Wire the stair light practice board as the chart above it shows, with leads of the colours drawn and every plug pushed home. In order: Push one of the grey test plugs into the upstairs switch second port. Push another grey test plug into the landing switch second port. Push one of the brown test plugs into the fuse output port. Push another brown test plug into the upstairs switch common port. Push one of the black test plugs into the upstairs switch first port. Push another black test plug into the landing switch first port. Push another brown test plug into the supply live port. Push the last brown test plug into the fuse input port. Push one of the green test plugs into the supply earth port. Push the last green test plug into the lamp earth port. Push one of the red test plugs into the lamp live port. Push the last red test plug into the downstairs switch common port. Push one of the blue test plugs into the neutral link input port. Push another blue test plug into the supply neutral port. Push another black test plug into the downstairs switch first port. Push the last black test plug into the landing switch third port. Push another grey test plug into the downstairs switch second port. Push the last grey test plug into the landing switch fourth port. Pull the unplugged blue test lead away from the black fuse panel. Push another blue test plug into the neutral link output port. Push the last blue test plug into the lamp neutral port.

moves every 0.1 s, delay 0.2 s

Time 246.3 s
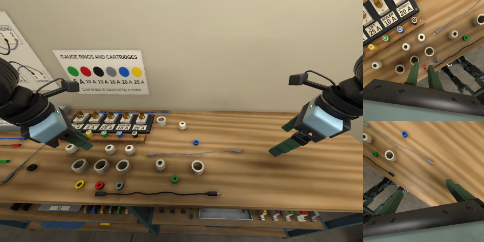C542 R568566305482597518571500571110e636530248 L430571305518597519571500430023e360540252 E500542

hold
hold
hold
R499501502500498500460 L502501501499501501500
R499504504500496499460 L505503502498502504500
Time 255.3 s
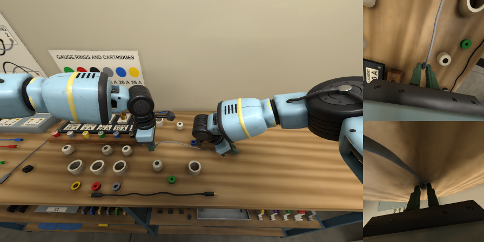C542 R557612329573568504495500600013e576534297 L469601323500600500506500400013e402525290 E500542

R501501499e498497500
R501498499
R500494500
R498487500
R496484500
R496486500
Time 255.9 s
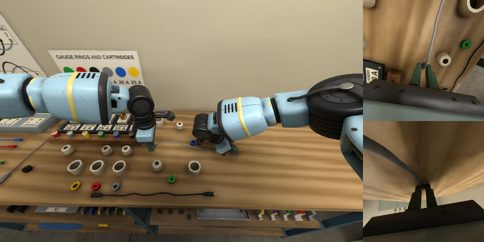C542 R557610328573568503495500600013e575532296 L469601323500600500506500400013e402525290 E500542

R498490500
R499495500
hold
hold
R499495500 L501497500
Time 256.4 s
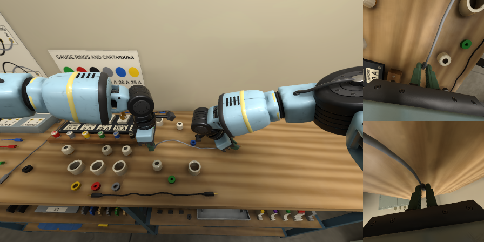C542 R556605328573568503495500600013e575529296 L469601323500600500506500400013e402525290 E500542

R497490500501500501500 L502493500501499499500
R496487499502502503500 L502490499501498498500
R495486497503504506500 L501490499501498498500
R494486496505506509500 L501489499502497497500
R494488495506507511500 L501488499502495496500
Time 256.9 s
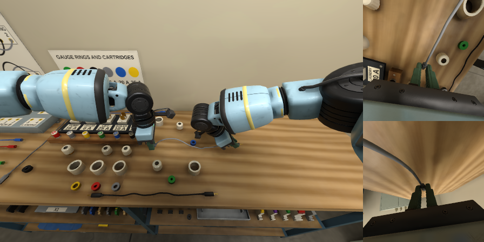C542 R554600328570571503498497600013e577526295 L470597322502600501509501400013e401524289 E500542

R493490495507508513500e519489493 L500488498503493495500
R494492495507509514500e521491492 L498490498503492495500e493495494
R494493495507509515500e523494491 L498491498504491494500
R494495494507509514500e522496491 L497493497504490493500
R493490496508509514500e523493489 L498488498505490492500
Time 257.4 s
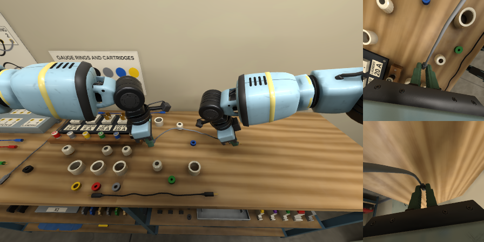C542 R551595325551586504515487598013e588522291 L470592321510599507522505402013e395521285 E500542

R493494495507509514500 L497493497504490493500
R494492496508509515500 L497492498504490493500
R494492495508509515500 L497493498504490493500
R494492495508509514500 L497493498504490492500
R494492496507509514500 L497492498505490493500
